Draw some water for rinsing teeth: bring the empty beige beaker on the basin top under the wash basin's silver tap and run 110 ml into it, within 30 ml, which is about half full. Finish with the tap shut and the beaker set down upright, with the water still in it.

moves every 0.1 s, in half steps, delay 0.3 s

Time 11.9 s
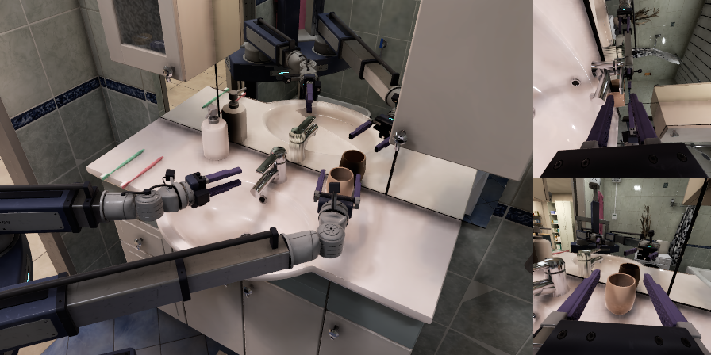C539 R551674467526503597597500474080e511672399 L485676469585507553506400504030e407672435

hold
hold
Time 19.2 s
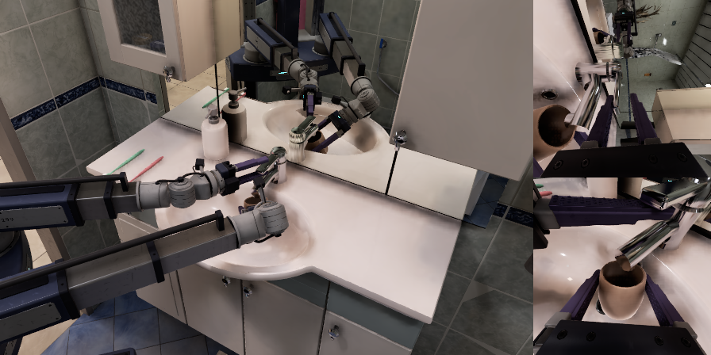C539 R494709473482558579598500522074e483672413 L503675480585505553504400503030e425672444

hold
hold
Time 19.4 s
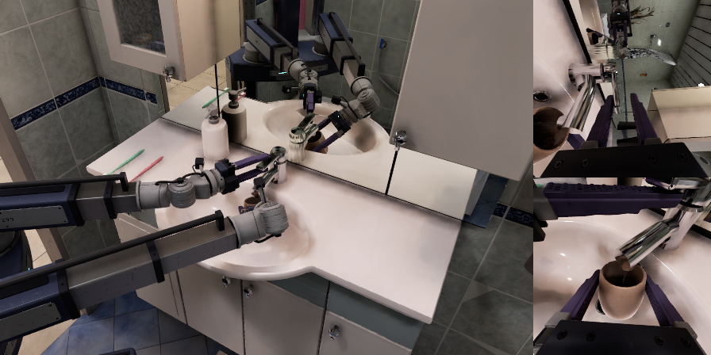C539 R494709473482558579598500522074e483672413 L503673480585501553501400501030e425672444

hold
hold
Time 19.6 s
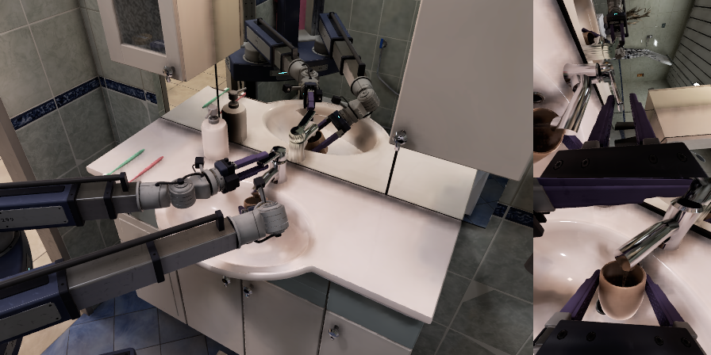C539 R494708473482558579598500522074e482672413 L503671480585499553499400499028e425672444

hold
hold
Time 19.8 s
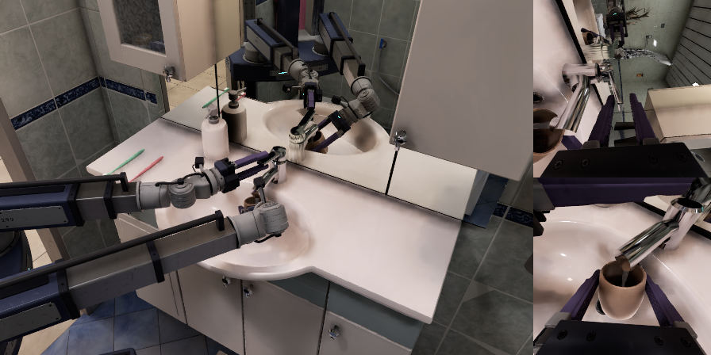C539 R494708473482558579598500522074e482672413 L503671480585498553498400499027e425672444

hold
hold
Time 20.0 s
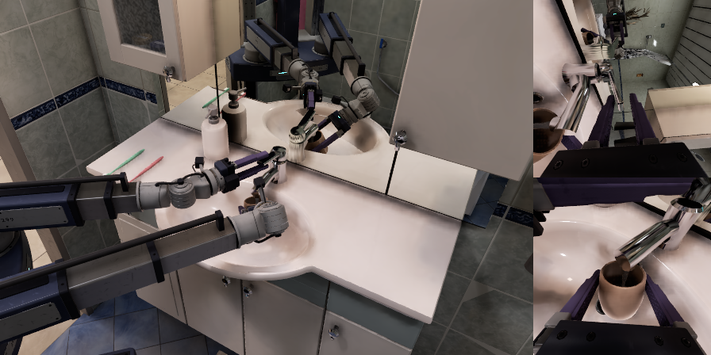C539 R494708473482558579598500522074e482672413 L503671480585498553498400499027e425672444

hold
hold
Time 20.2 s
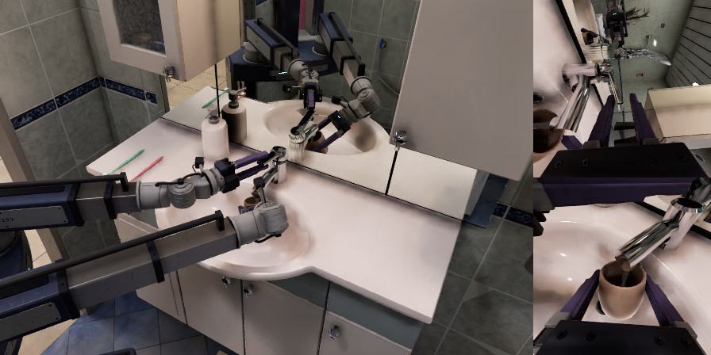C539 R494708473482558579598500522074e482672413 L503671480585498553498400499027e425672444

hold
hold
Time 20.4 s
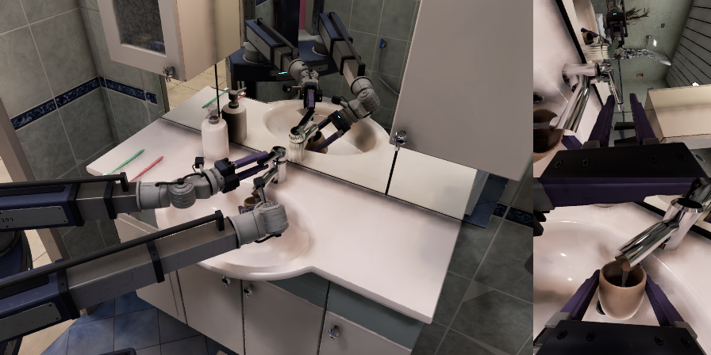C539 R494708473482558579598500522074e482672413 L503671480585498553498400499027e425672444

hold
hold
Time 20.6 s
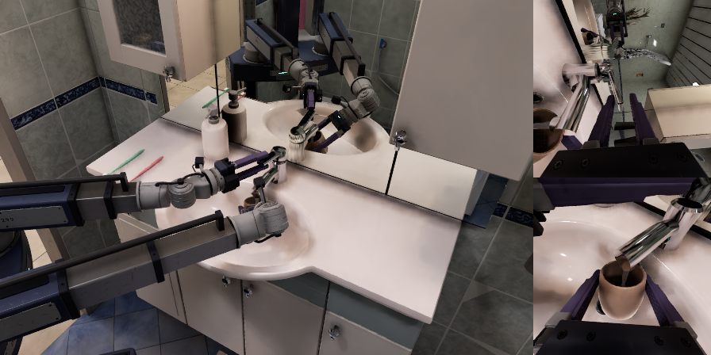C539 R494708473482558579598500522074e482672413 L503671480585498553498400499027e425672444

hold
hold
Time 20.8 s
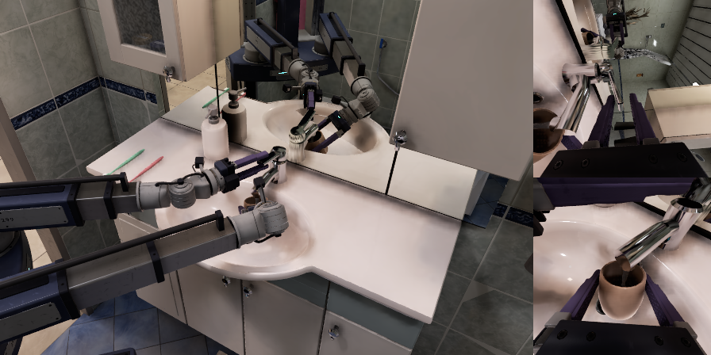C539 R494708473482558579598500522074e482672413 L503671480585498553498400499027e425672444

hold
hold
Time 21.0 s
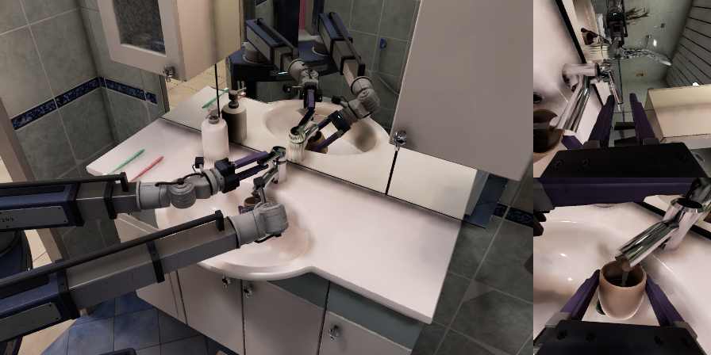C539 R494708473482558579598500522074e482672413 L503671480585498553498400499027e425672444

hold
hold
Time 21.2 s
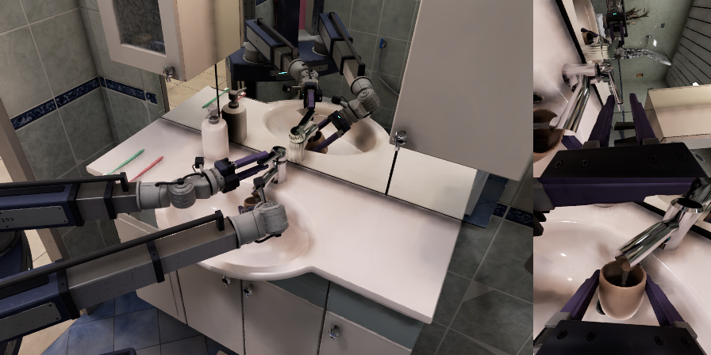C539 R494708473482558579598500522074e482672413 L503671480585498553498400499027e425672444

hold
hold
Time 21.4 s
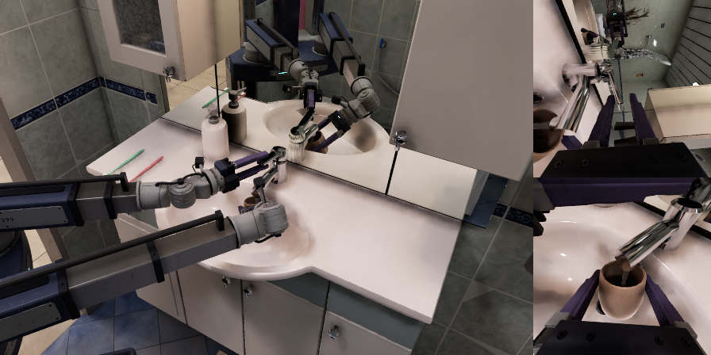C539 R494708473482558579598500522074e482672413 L503671480585498553498400499027e425672444

hold
L498498499500500500500
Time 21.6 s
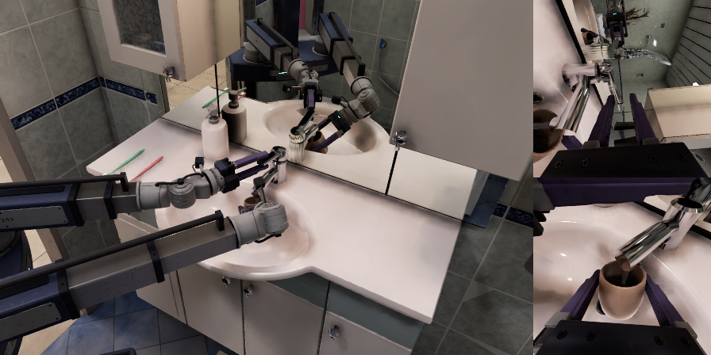C539 R494708473482558579598500522074e482672413 L503671480585498553498400499027e425672444

L498508499498500504500
L498520499494500508500
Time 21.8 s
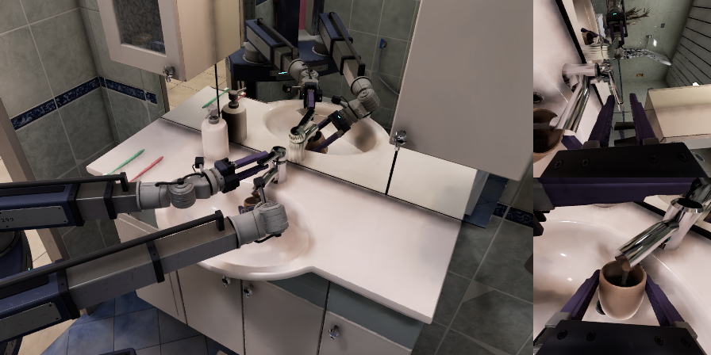C539 R494708473482558579598500522074e482672413 L503671480585498553498400499027e425672444

L498534499490500513500
L498544499488500517500
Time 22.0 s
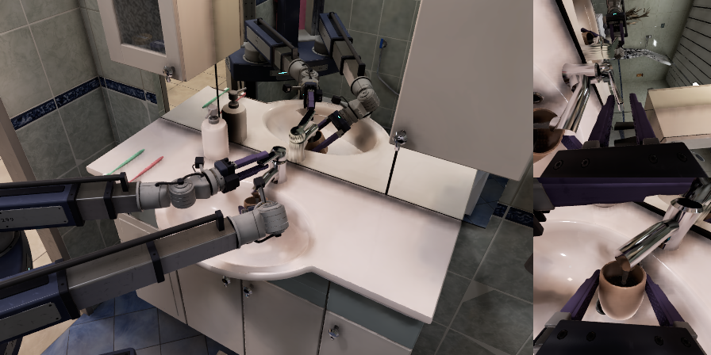C539 R494708473482558579598500522074e482672413 L503671480585498553499400499027e425672444

L498542499490500518500
L498532499492500514500
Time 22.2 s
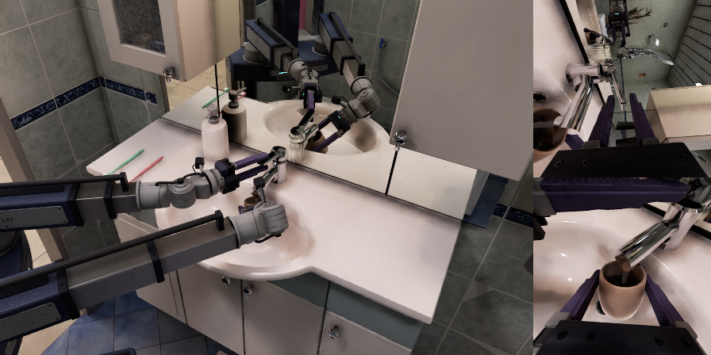C539 R494708473482558579598500522074e482672413 L503673480585501553501400501027e425672444

L498518499
L499510502
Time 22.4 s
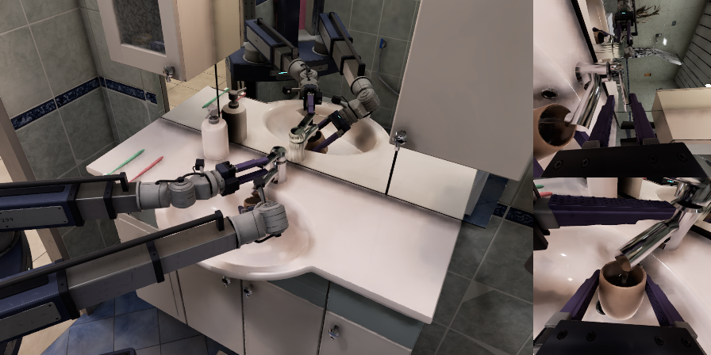C539 R494708473482558579598500522074e482672413 L503677480585508553507400505027e425672444

hold
hold
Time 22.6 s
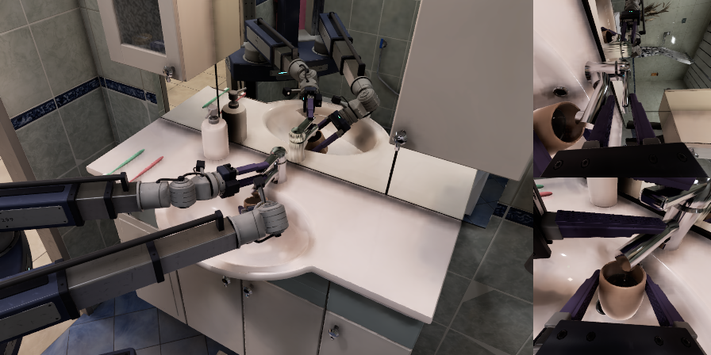C539 R494708473482558579598500522074e482672413 L503680480584514552512401507029e425672444

hold
hold
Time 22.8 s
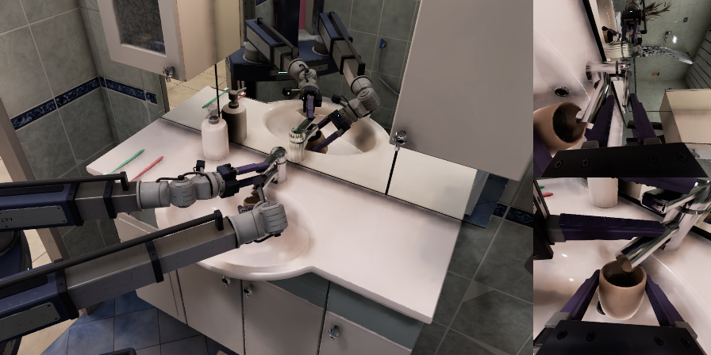C539 R494708473482558579598500522074e482672413 L503680480584514552512401507029e425672444

hold
hold
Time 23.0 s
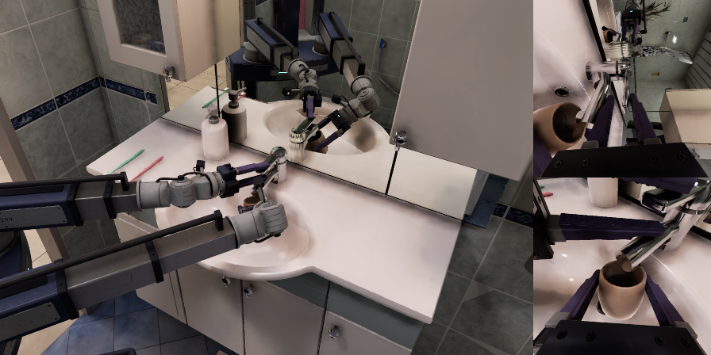C539 R494708473482558579598500522074e482672413 L503680480584514552512401507029e425672444

hold
hold
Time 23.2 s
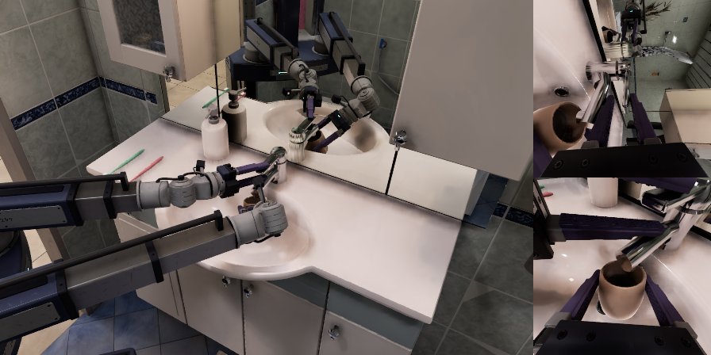C539 R494708473482558579598500522074e482672413 L503680480584514552512401507029e425672444

hold
R503500499
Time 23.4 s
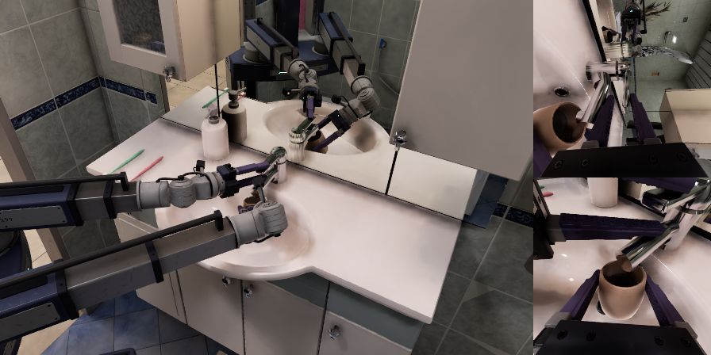C539 R494708473482558579598500522074e482672413 L503680480584514552512401507029e425672444

R504500495
R510496487502498501500 L499508502
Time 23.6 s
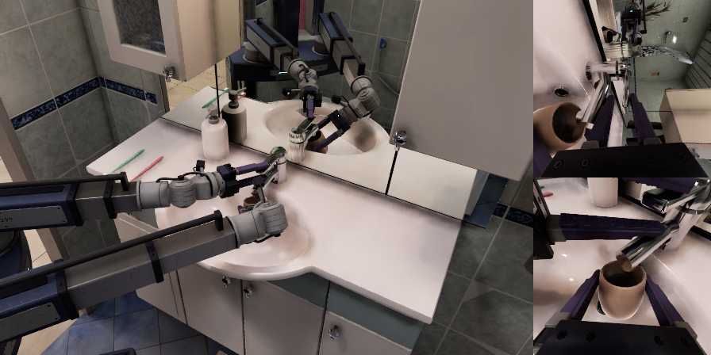C539 R494708473482558579598500522074e482672413 L503680480584514552512401507029e425672444

R514492478504496502500 L498504499499498502500
R522484468508492501500 L496494498501498498500
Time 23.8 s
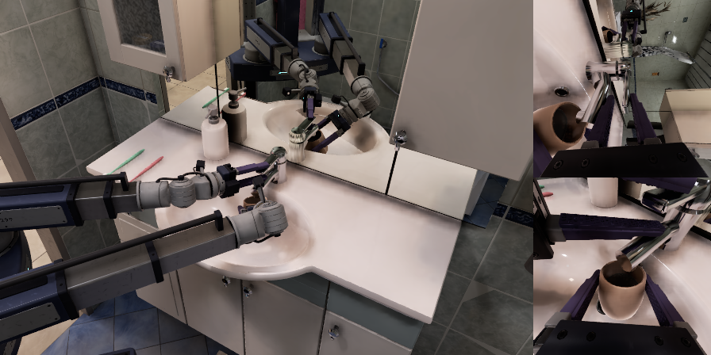C539 R494708473482558579598500522074e483672413 L503680480584514552512401507029e425672444

R528476460512490503500 L493486497502500494500
R535466454515490505500 L486482492503500493500
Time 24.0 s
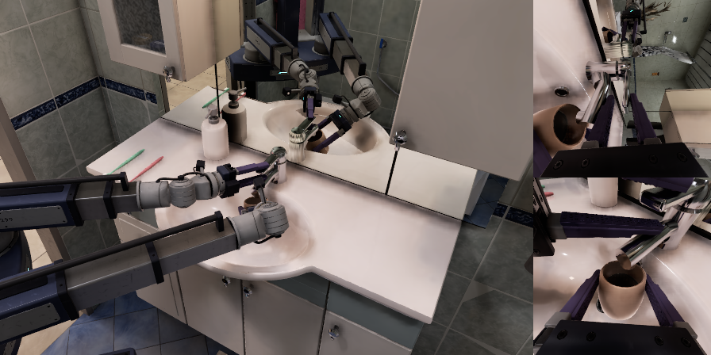C539 R495708472482558580597500522074e483672412 L503680480584514552512401507029e425672444

R538458453519492506500 L480484487502500494500
R542452459521492507500 L476488485503500497500
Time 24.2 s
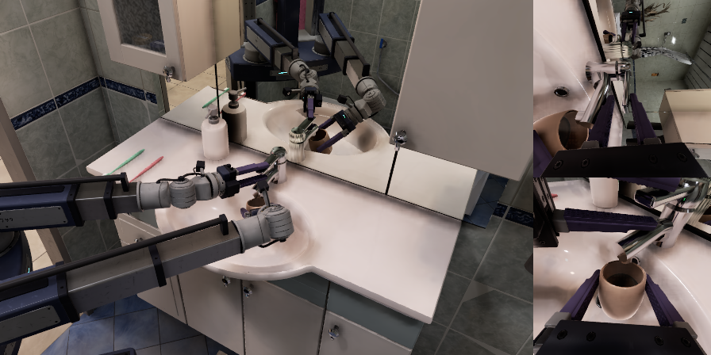C539 R497707469480556581597500525074e486672409 L503680480584513553511401507027e425672444

R545448467523494508500 L472492484
R547444477525496507500 L469492480501500498500
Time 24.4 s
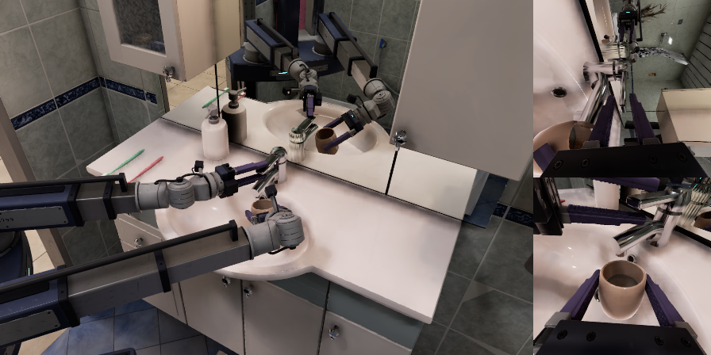C539 R500704464476551583596500528074e492672404 L501679479584510553509401506027e424672443

R548442484525498508500 L464492478502500496500
R552442490525500508500 L462492477
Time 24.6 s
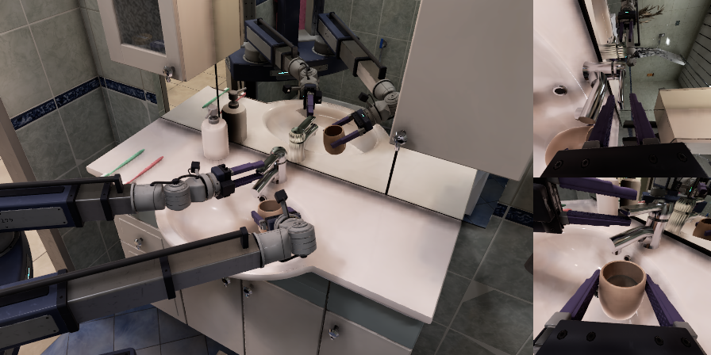C539 R504700460472544585595500531074e498672399 L499678478584509553507400505027e421672442

R555444498525502508500 L460492476
R560448506523504508500 L462492477502500496500
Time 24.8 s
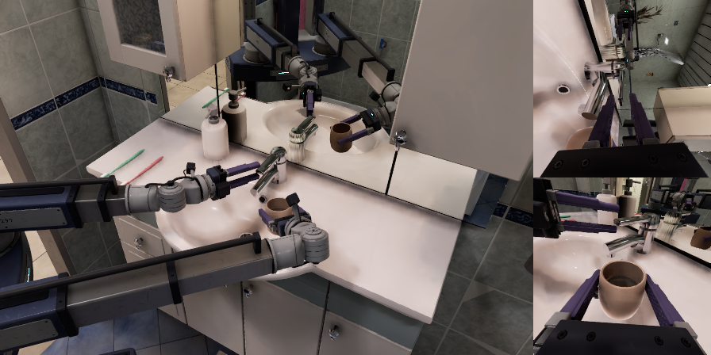C539 R509694457470536588595500532074e504672395 L496677476584508553507400504027e418672441

R564452513519506506500 L464492478
R567462520515510505500 L472494484
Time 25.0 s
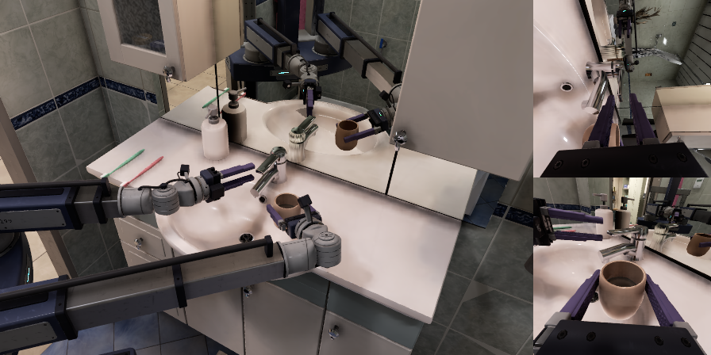C539 R515689456469527591595500533074e510672393 L492677474584507553506400504027e414672439

R569474527510512502500 L482494490501500498500
R563492531502512501500 L492496494
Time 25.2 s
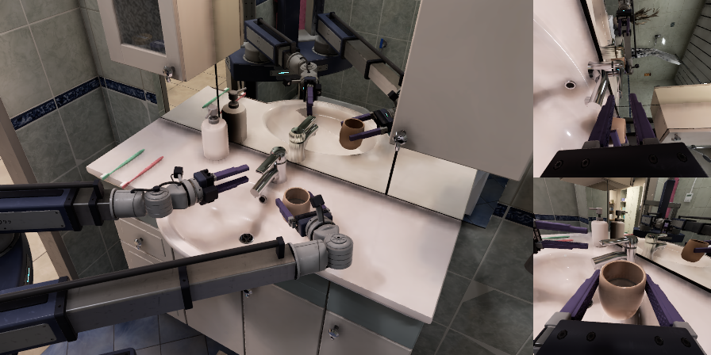C539 R521684457469519593595500531074e516672392 L489676471584506553505400503027e411672437

R557508529494512498500
R542522523488510497500
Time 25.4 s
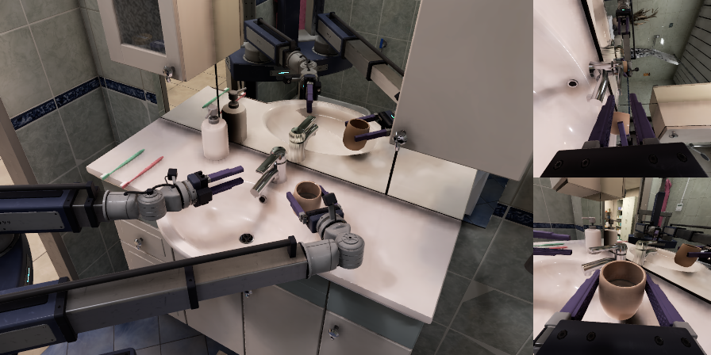C539 R528680459472513595596500529074e521672393 L486676469584506553505400503027e408672435

R529528515486508496500
R516528509486506496500
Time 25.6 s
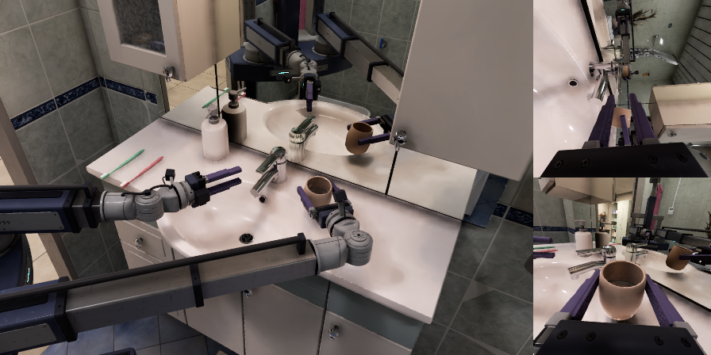C539 R535679462476511596597500525074e526672396 L485675469585505553504400503027e407672435

R507524505488504497500
R501516503490502498500
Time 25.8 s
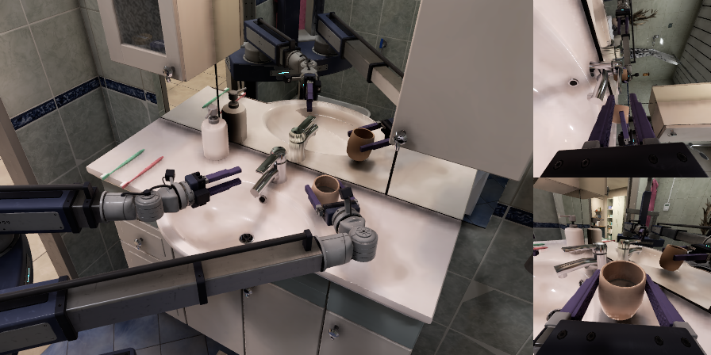C539 R540682464479515597598500521074e529672398 L485675469585505553504400503027e407672435

R500510500494500499500
R498504499
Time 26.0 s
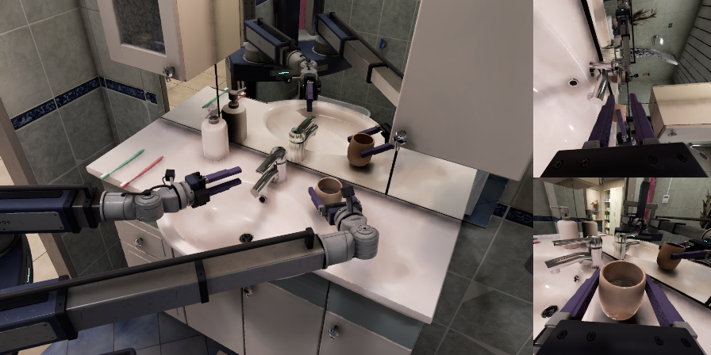C539 R542685465482520596598500519074e529672399 L485675469585505553504400503027e407672435

R498500499498500499500
hold
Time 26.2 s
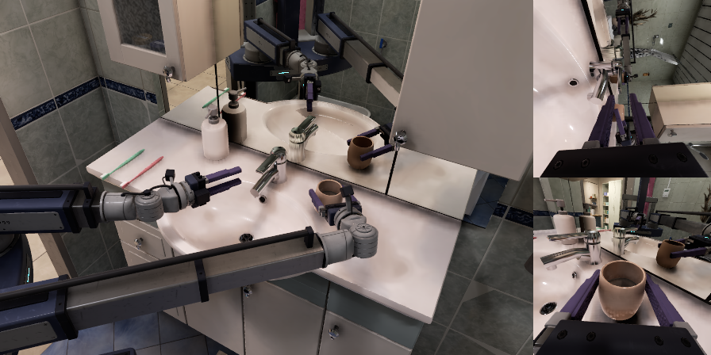C539 R543687466483524596598500518074e529672400 L485675469585505553504400503027e407672435

hold
R498498499500500500510
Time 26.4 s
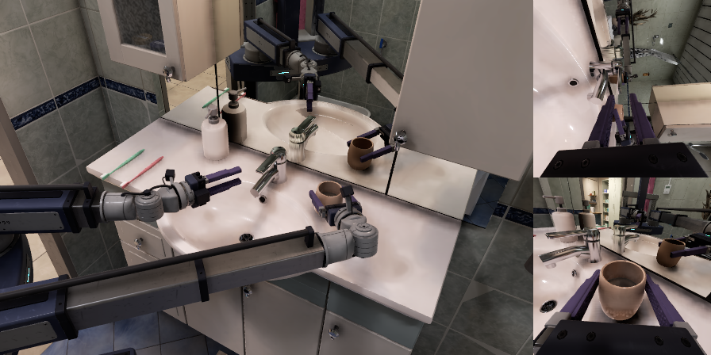C539 R543688466482525595598500518074e529672400 L485675469585505553504400503027e407672435

hold
hold
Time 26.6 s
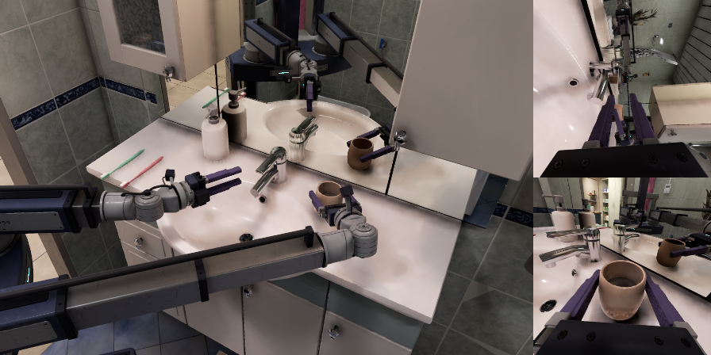C539 R543688466483525595598500518074e529672400 L485675469585505553504400503027e407672435

hold
hold
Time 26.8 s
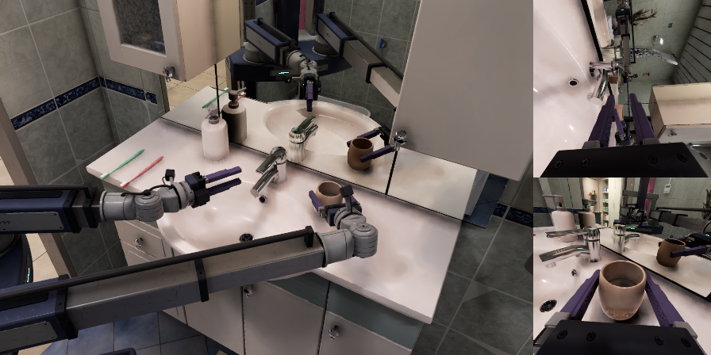C539 R543688466483525595598500518074e529672400 L485675469585505553504400503027e407672435

R500496496
R501494487502500501500
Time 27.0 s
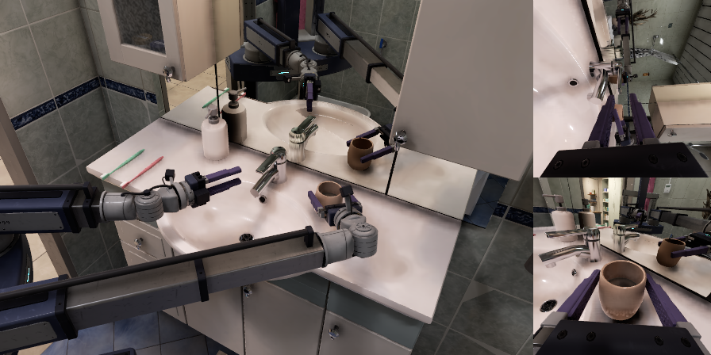C539 R543688466483526595598500518080e529672400 L485675469585505553504400503027e407672435

R505490469504500502500
R508482451506500501500
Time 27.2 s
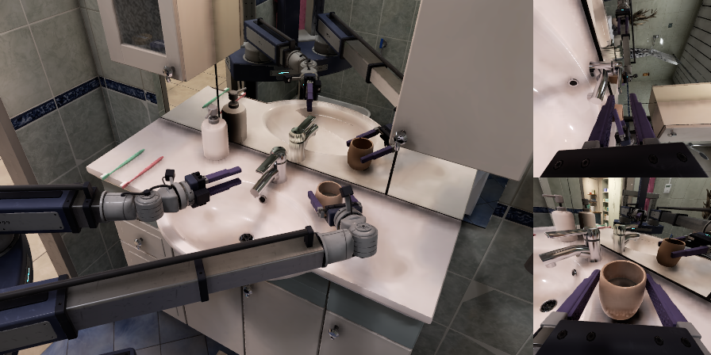C539 R543688466483526595598500518080e529672400 L485675469585505553504400503027e407672435

R511472433513500501500
R512462427516500503500
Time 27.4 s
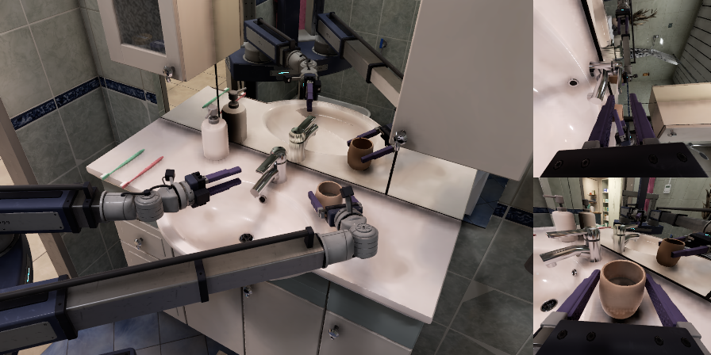C539 R543688465483525595598500518080e529672399 L485675469585505553504400503027e407672435

R511456429518500503500
R510456437518500503500
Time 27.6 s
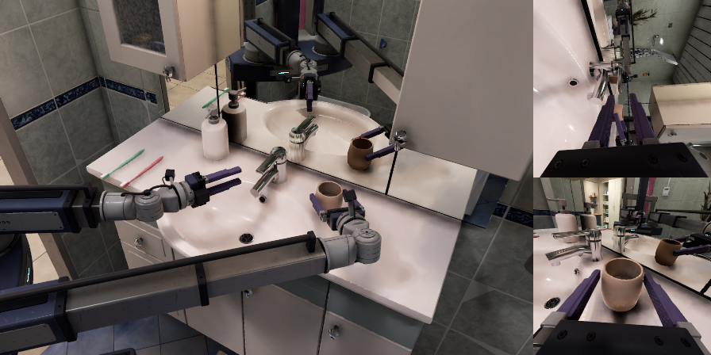C539 R544686460482523596598500518080e530672394 L485675469585505553504400503027e407672435

R506466455514500502500
R504478476508500501500
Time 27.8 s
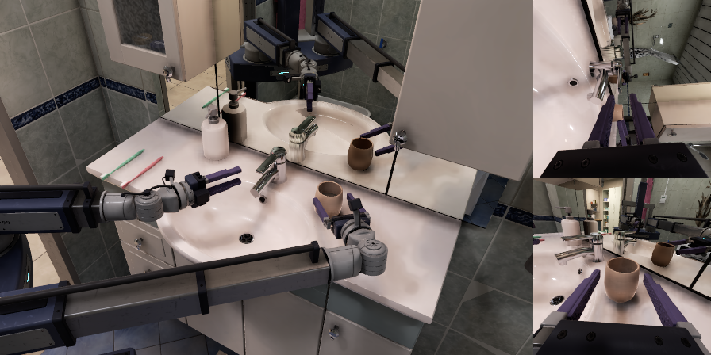C539 R545683452482518597598500518080e531672387 L485675469585505553504400503027e407672435

R501488492
R499494497502500501500
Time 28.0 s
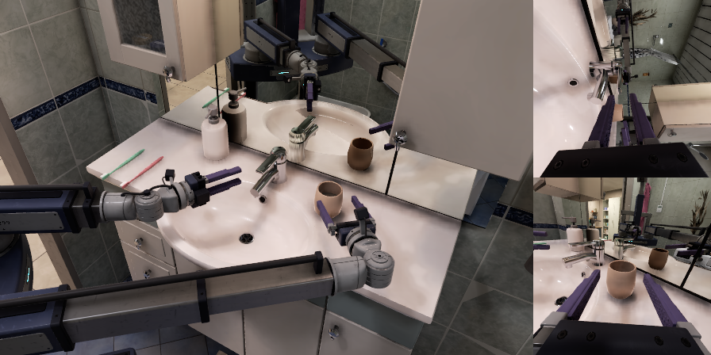C539 R546679446482511598598500518080e533672381 L485675469585505553504400503027e407672435

hold
hold
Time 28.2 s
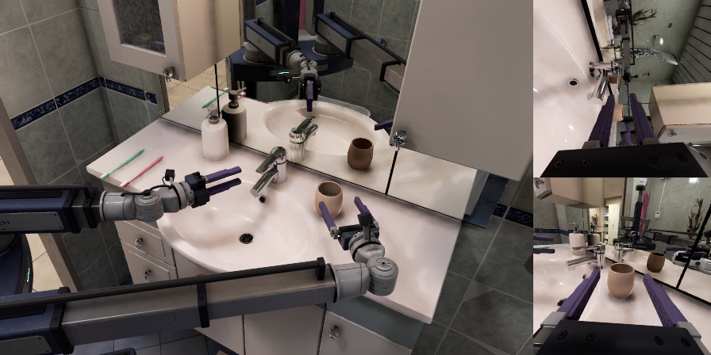C539 R547677443482508598598500518080e533672378 L485675469585505553504400503027e407672435

hold
hold
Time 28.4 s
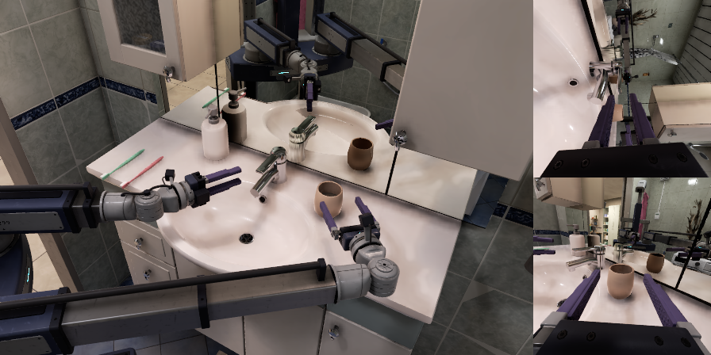C539 R547676443482507598598500518080e533672378 L485675469585505553504400503027e407672435

R499498502
hold
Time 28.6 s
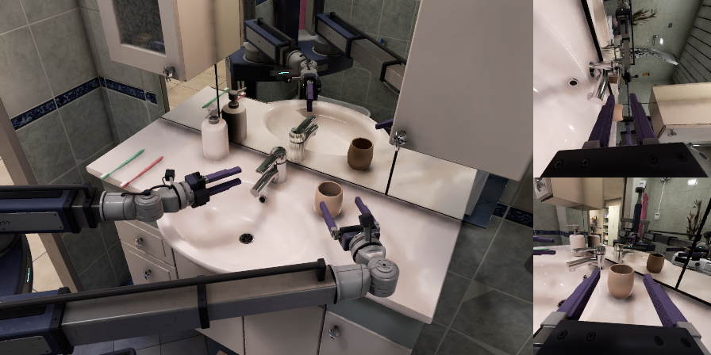C539 R547676442482507598598500518080e533672378 L485675469585505553504400503027e407672435

R499498502
hold
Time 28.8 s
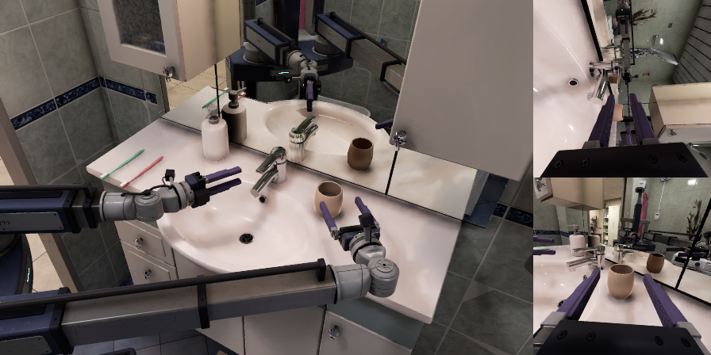C539 R547676442482507598598500518080e533672378 L485675469585505553504400503027e407672435

hold
hold
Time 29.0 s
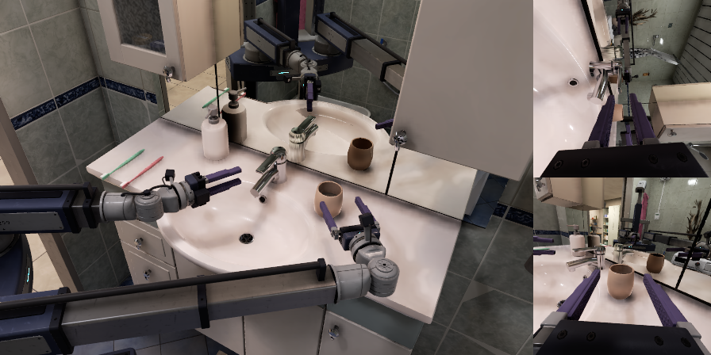C539 R547676443482507598598500518080e533672378 L485675469585505553504400503027e407672435

hold
hold
